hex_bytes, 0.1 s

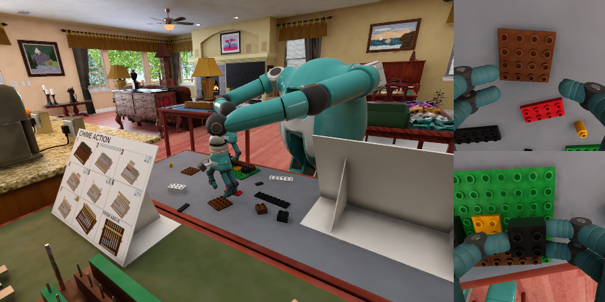R -3 394 992, -1 100 0, -70 -1 71, 26, tips 0 -23 129, 12 20 130, -12 20 130. L -33 392 695, 1 100 2, -62 -1 78, 54, tips 0 36 134, 12 -35 135, -12 -35 136. Base. Camera 436, -1 33 94, 100 4 0

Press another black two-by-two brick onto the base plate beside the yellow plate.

800800800800800800E8B8008008008008008008008008008147F183C80080080090E800800800800800800800800800800800800
